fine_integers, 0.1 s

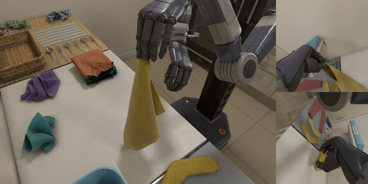R 501 118 988, 49 0 -87, 15 99 9, 34, tips 15 23 124, 21 71 125, 4 71 125, -13 72 122, -28 74 110. L 646 153 1187, 39 15 -91, -85 -32 -42, 0, tips 15 -42 125, 22 -53 127, 4 -48 124, -12 -47 121, -28 -49 109. Base. Camera 853 434 1415, -39 -58 -71, -83 56 0
50079,11798,98799,2241,26160,621,3361,1453,2256,12406,2143,7121,12516,415,7112,12540,-1271,7167,12197,-2785,7397,10952,64649,15309,118735,-22707,15806,-3444,0,1490,-4187,12500,2156,-5343,12657,356,-4825,12423,-1209,-4721,12135,-2762,-4910,10925,0,0,0

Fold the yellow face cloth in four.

50070,11780,98786,2242,26161,628,3366,1464,2250,12408,2140,7128,12514,418,7119,12537,-1269,7173,12194,-2780,7415,10952,64649,15270,118747,-22700,15808,-3440,0,2217,-8781,9554,1836,-2419,11187,513,-3790,11819,-1209,-4716,12136,-2768,-4904,10925,8,1,1
